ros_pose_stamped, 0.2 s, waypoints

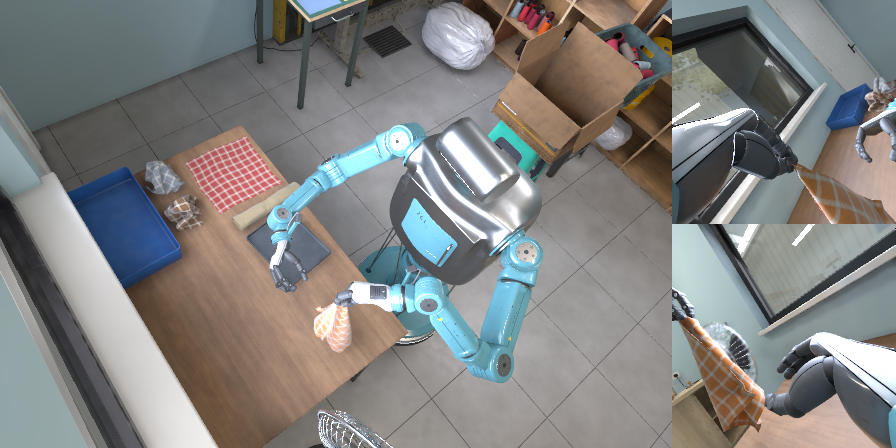R 566 -116 174, -11 97 -20, 97 14 17, 36, tips 15 22 124, 21 72 125, 4 72 125. L 561 46 372, 38 -31 -87, -66 56 -50, 0, tips 9 -40 124, 21 -42 123, 9 -52 128. Base. Camera 948 261 1505, -39 -31 -87, -78 61 13
right_pose: {position: {x: 0.5661, y: -0.1161, z: 0.1739}, orientation: {x: -0.465, y: -0.621, z: -0.460, w: 0.431}}
right_gripper: {position: 0.0356}
right_thumb: {thumb_x: 0.0154, thumb_y: 0.0216, thumb_z: 0.1242}
right_index: {index_x: 0.0211, index_y: 0.0722, index_z: 0.1254}
right_middle: {middle_x: 0.0043, middle_y: 0.0723, middle_z: 0.1249}
left_pose: {position: {x: 0.5614, y: 0.0457, z: 0.3716}, orientation: {x: -0.407, y: 0.877, z: -0.231, w: 0.112}}
left_gripper: {position: 0.0000}
left_thumb: {thumb_x: 0.0093, thumb_y: -0.0405, thumb_z: 0.1240}
left_index: {index_x: 0.0207, index_y: -0.0421, index_z: 0.1226}
left_middle: {middle_x: 0.0089, middle_y: -0.0516, middle_z: 0.1278}
base: {forward: 0.0000, left: 0.0000, turn_left: 0.000}

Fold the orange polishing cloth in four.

right_pose: {position: {x: 0.5667, y: -0.1162, z: 0.1739}, orientation: {x: -0.455, y: -0.629, z: -0.456, w: 0.434}}
right_gripper: {position: 0.0359}
right_thumb: {thumb_x: 0.0153, thumb_y: 0.0217, thumb_z: 0.1242}
right_index: {index_x: 0.0210, index_y: 0.0723, index_z: 0.1254}
right_middle: {middle_x: 0.0043, middle_y: 0.0723, middle_z: 0.1250}
left_pose: {position: {x: 0.5619, y: 0.0458, z: 0.3726}, orientation: {x: -0.357, y: 0.898, z: -0.240, w: 0.096}}
left_gripper: {position: 0.0002}
left_thumb: {thumb_x: 0.0186, thumb_y: -0.0668, thumb_z: 0.1123}
left_index: {index_x: 0.0184, index_y: -0.0301, index_z: 0.1166}
left_middle: {middle_x: 0.0048, middle_y: -0.0372, middle_z: 0.1204}
base: {forward: -0.0001, left: 0.0000, turn_left: 0.000}
